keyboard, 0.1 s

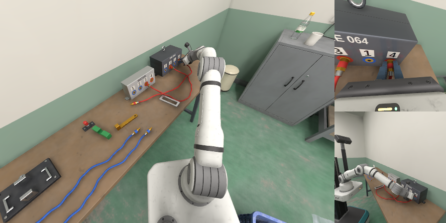R 107 514 931, -53 59 62, 60 -26 76, 17. Base. Camera 561, 0 79 62, 100 0 0

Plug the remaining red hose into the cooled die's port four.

> x17
